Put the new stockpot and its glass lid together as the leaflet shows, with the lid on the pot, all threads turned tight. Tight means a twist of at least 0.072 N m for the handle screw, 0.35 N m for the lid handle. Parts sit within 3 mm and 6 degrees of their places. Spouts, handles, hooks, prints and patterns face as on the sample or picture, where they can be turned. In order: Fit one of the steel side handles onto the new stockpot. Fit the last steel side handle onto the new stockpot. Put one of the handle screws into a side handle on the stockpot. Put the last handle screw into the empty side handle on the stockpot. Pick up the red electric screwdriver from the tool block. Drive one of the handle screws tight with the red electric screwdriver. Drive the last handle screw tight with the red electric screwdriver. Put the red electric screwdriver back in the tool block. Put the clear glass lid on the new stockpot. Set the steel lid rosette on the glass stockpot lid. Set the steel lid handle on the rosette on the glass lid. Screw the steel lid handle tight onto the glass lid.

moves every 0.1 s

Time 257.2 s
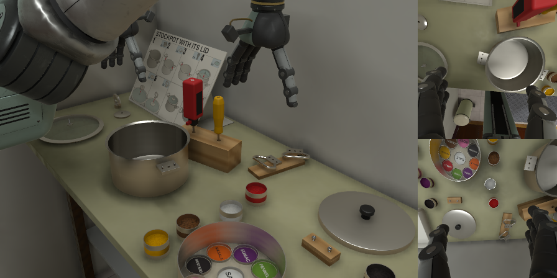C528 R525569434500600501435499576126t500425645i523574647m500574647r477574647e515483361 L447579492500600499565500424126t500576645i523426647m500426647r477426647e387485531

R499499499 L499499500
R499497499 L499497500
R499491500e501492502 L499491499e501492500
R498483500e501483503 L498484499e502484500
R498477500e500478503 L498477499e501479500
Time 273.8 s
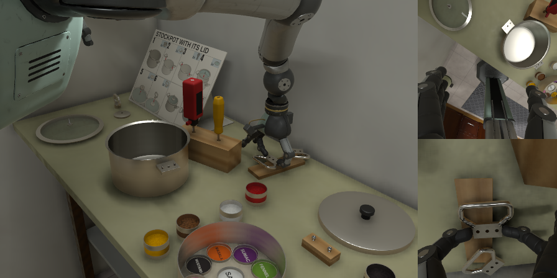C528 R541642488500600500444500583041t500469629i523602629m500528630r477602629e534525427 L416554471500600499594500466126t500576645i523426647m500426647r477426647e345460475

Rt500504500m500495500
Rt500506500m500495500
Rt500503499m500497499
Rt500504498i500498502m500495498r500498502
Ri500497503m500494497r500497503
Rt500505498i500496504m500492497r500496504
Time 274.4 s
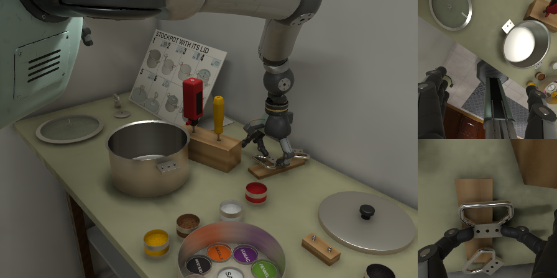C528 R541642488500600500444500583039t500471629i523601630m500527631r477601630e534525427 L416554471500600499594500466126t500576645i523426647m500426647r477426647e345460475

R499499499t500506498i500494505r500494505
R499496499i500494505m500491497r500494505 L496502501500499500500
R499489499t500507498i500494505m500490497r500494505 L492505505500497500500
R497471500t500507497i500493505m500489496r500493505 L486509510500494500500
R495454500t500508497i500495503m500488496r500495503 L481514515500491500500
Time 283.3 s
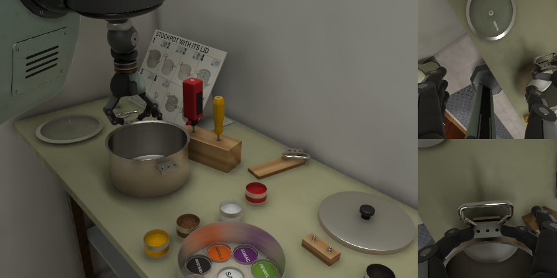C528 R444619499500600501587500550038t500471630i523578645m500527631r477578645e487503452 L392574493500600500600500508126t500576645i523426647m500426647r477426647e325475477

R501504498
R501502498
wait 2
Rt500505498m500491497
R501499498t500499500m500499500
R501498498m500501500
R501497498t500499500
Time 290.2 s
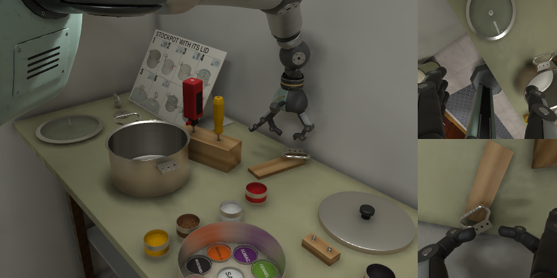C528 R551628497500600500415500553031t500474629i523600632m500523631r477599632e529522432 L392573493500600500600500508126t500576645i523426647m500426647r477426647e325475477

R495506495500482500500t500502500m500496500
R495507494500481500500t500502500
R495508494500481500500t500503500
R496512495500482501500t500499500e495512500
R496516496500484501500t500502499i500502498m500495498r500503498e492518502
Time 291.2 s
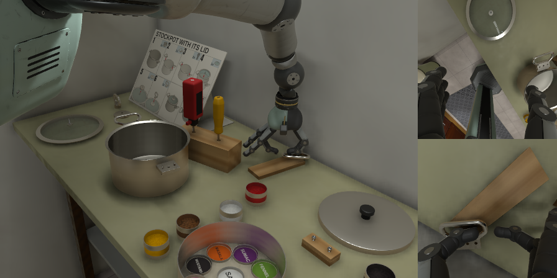C528 R549640494500600500401500513022t500478629i523599632m500518630r477602629e527529432 L392574493500600500600500508126t500576645i523426647m500426647r477426647e325475477

hold
R499499498
hold
Rt500504500m500496500
R499500498t500505500m500495500
Rt500505500m500495500
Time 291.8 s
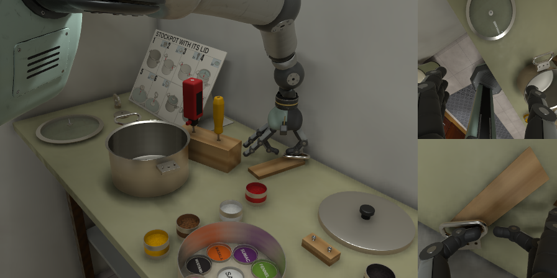C528 R549640494500600500401500513016t500482629i523599632m500515631r477602629e527529432 L392574493500600500600500508126t500576645i523426647m500426647r477426647e325475477

Rt500504500m500495500
R500499498t500503500m500495500
Rt500503500m500495500
Rt500504500m500495500
Rt500504500m500495500
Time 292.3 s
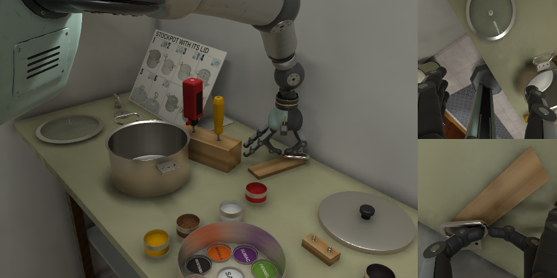C528 R549641494500600500401500513004t500486629i523599632m500508631r477602629e527530432 L392574493500600500600500508126t500576645i523426647m500426647r477426647e325475477

Rt500504500m500495500
Rt500500499m500499499
Rt500502497i500503498m500495496r500499501
Ri500501499r500495504
Rt500503498i500498501m500495497r500494505
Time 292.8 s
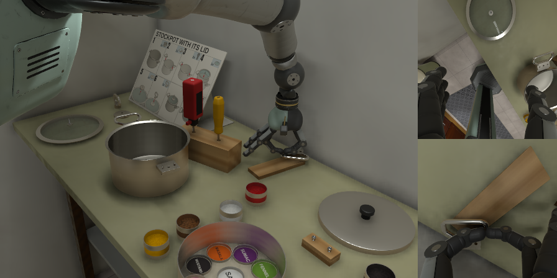C528 R549641494500600500401500513000t500488628i523600632m500504628r477600631e527530432 L392574493500600500600500508126t500576645i523426647m500426647r477426647e325475477

R498499497i500495504r500494505
Ri500494505m500497499r500494505
Rt500503499i500494505m500497499r500494505
Ri500493505r500493505
Rm500497499r500493504
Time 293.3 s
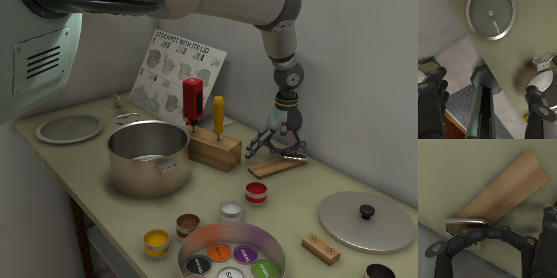C528 R549641494500600500401500513000t500489628i523591638m500504629r477591638e527529432 L392574493500600500600500508126t500576645i523426647m500426647r477426647e325475477

Ri500497502r500496503
Rt500499500i500503498m500501500r500502499
Rt500494501i500509493m500509501r500510493
Rt500491501i500509493m500514502r500511491
Ri500509493m500513502r500510492
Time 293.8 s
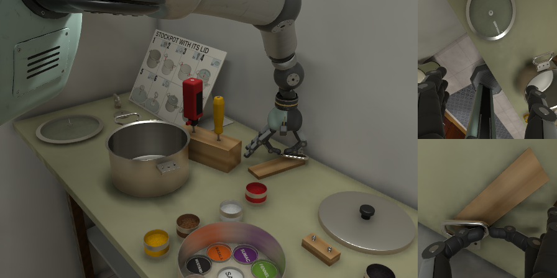C528 R548641494500600500401500513011t500484628i523597634m500513630r477595635e527529432 L392574493500600500600500508126t500576645i523426647m500426647r477426647e325475477

Ri500507494m500508501
Rr500507494
Ri500501499r500504497
Ri500502498
hold
hold
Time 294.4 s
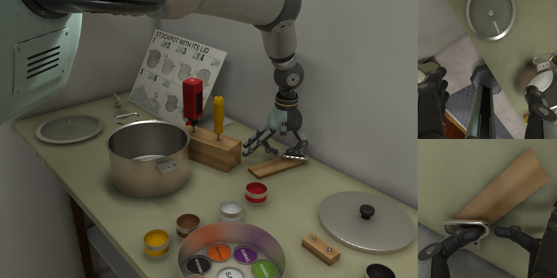C528 R548641494500600500401500513020t500480629i523601631m500518631r477602629e527529432 L392574493500600500600500508126t500576645i523426647m500426647r477426647e325475477

R498499499501505500500
R496499501501510500500
R497501500500508500500
R498502499
hold
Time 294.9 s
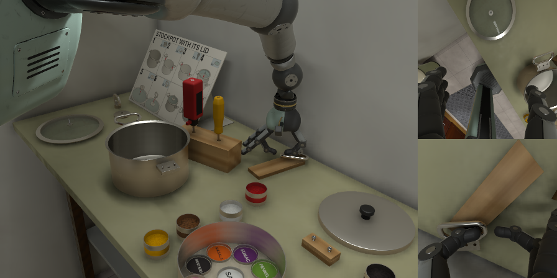C528 R548641495500600500403500523020t500480629i523601631m500518631r477603629e526531432 L392574493500600500600500508126t500576645i523426647m500426647r477426647e325475477

hold
hold
Rt500504500i500502498m500496500
R499500498t500505500m500495500
Rm500495500
Rt500504500i500502498m500495500
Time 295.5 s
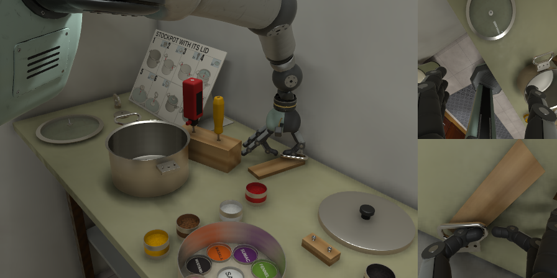C528 R548642495500600500403500523011t500484629i523601631m500513631r477603629e525531433 L392574493500600500600500508126t500576645i523426647m500426647r477426647e325475477

Rt500503500m500495500
Rt500503500m500495500
Rt500504500m500495500
Rt500501500m500495500
Rt500500499m500498498
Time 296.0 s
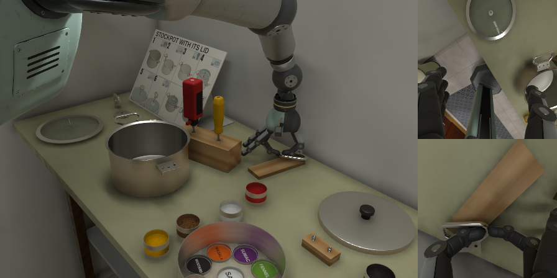C528 R548642495500600500403500523004t500487630i523600631m500508632r477603629e525531433 L392573493500600500600500508126t500576645i523426647m500426647r477426647e325475477

Rt500503497i500500499m500493495r500496504
Rt500507495i500497503m500490492r500494505
R499498497500502499500i500494505m500490493r500494505
R499498497500505499500t500508496i500494505m500489494r500494505
R499498497500509500500i500494505r500494505
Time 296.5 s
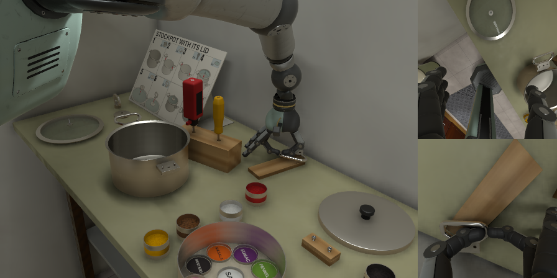C528 R547642495500600500403500526002t500487628i523595636m500507630r477597634e526531432 L392574493500600500600500508126t500576645i523426647m500426647r477426647e325475477

R498498496500512500500i500495504r500493505
R496498496501514500500t500506497m500491495r500494504
R495499495501515500500i500498501
R494499494500515500500r500495503
R492499493500515500500t500505497i500498501m500493496r500494503
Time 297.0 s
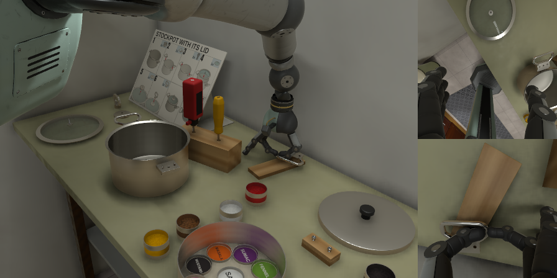C528 R545641494500600500415500552002t500488629i523589640m500507630r477588640e528531430 L392573493500600500600500508126t500576645i523426647m500426647r477426647e325475477

R492499493500514500500t500503498i500496502m500496498
R492499493500512500500r500496502
R492499494500508500500i500497502r500496502
R493499495500505500500i500497502
R495499496
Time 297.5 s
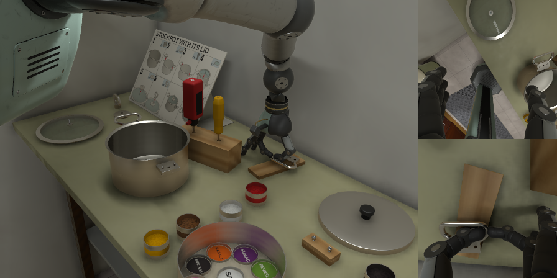C528 R542642491500600500425500566002t500487629i523584643m500508630r477581644e532531427 L392573493500600500600500508126t500576645i523426647m500426647r477426647e325475477

R497499496i500499500
hold
hold
R499499499i500498501
hold
hold
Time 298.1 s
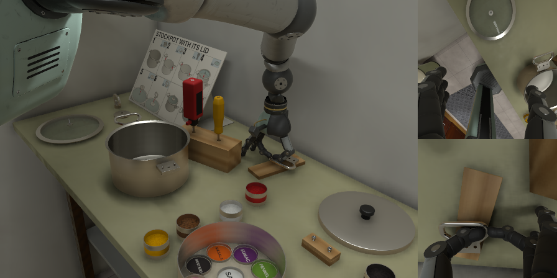C528 R541642491500600500424500566002t500487629i523583643m500508630r477581644e532531426 L392574493500600500600500508126t500576645i523426647m500426647r477426647e325475477

hold
Rt500502499m500498499
Rt500499500i500501500m500499500
Rm500501500
hold
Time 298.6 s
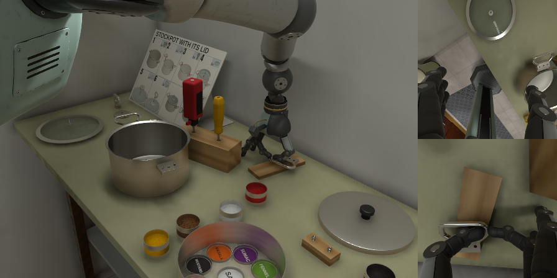C528 R541642491500600500424500565004t500486629i523582644m500508631r477581644e532531426 L392574493500600500600500508126t500576645i523426647m500426647r477426647e325475477

Rt500499500m500501500
Rt500498500m500502500
Rt500494500i500501499m500506500r500501499
Rt500491500i500509495m500510500r500511493
Rt500490500i500511493m500512500r500515491
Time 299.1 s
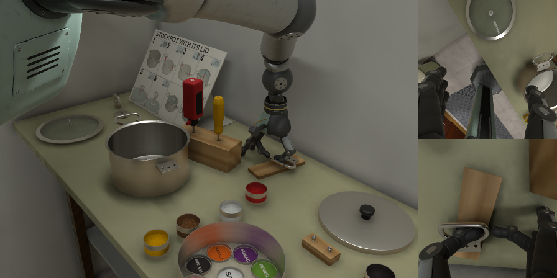C528 R541642491500600500424500565017t500480629i523587641m500515631r477585641e532531426 L392574493500600500600500508126t500576645i523426647m500426647r477426647e325475477

Rt500489500i500511493m500512500r500516490
Rt500488500m500512500r500513491
Rt500488502i500512490m500512500
Rt500492501i500509493r500505496
Rt500496500i500507494
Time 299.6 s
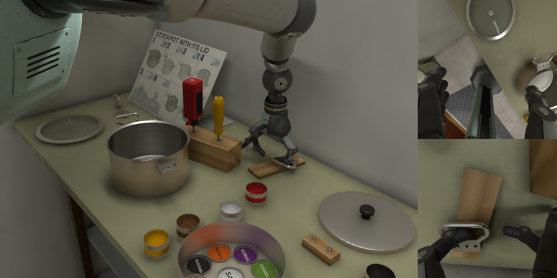C528 R541642491500600500424500565047t500467630i523600632m500531631r477602630e532531426 L392574493500600500600500508126t500576645i523426647m500426647r477426647e325475477

Rt500499500
R499498498i500502498r500501499
R499495498
R500492499
R503486499
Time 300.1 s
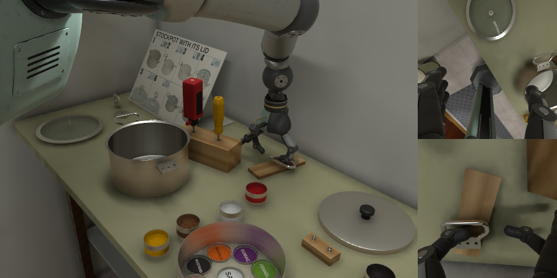C528 R541640491500600500424500565049t500466630i523602629m500533631r477601630e533530426 L392574493500600500600500508126t500576645i523426647m500426647r477426647e325475477

R508478498500501500500
R516477497500503500500
R524482498500504500500
R524490497500503500500
R517494498500502500500
